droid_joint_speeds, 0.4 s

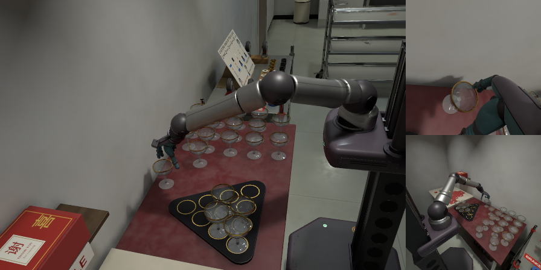R joints -39 69 -40 59 9 37 54, 736 161 148, -1 -1 -100, 85 -53 -1, 95, tips 15 -8 124, 23 102 126, 6 102 125, -10 40 66, -21 39 60. Torso joints 710. Base. Camera 242 1113 960, 28 -78 -56, -96 -27 -9

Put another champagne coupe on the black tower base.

[0.13, 0.20, -0.06, -0.38, 0.02, 0.25, 0.21, 0.01, 0.000, 0.000, 0.000, 0.000, 0.000, 0.000, 0.000, 0.000, 0.000, 0.000, 0.000, 0.000, 0.000, 0.000, 0.000, 0.000, 0.000, 0.000, 0.000]
